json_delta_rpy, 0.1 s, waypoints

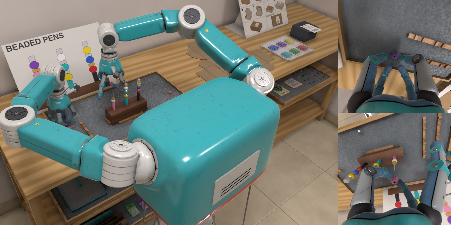R 476 33 182, -1 0 -100, 89 45 -1, 12, tips 0 -12 111, 88 0 115, 0 13 111, -86 0 116. L 548 217 56, -1 -1 -100, -55 -84 2, 25, tips 0 19 123, 18 0 124, 0 -19 124, -18 0 123. Base. Camera -418 564 930, 56 -52 -65, -65 -76 6

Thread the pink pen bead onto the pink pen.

{"right": {"position": {"x": -7.1, "y": 1.1, "z": -5.9}, "grip": 0.00, "thumb": {"thumb_x": 0.0, "thumb_y": 2.3, "thumb_z": -1.3}, "index": {"index_x": -0.3, "index_y": 0.0, "index_z": 0.2}, "middle": {"middle_x": 0.0, "middle_y": -3.4, "middle_z": -1.7}, "ring": {"ring_x": -0.1, "ring_y": 0.0, "ring_z": -0.1}}, "left": {"position": {"x": 0.8, "y": 0.2, "z": 0.3}, "thumb": {"thumb_x": 0.0, "thumb_y": 0.4, "thumb_z": 0.9}, "index": {"index_x": -0.7, "index_y": 0.0, "index_z": 0.0}, "middle": {"middle_x": 0.0, "middle_y": 0.6, "middle_z": 0.2}, "ring": {"ring_x": -0.3, "ring_y": 0.0, "ring_z": 0.1}}, "base": {"forward": -0.2, "left": 0.0, "turn_left": 0.0}}
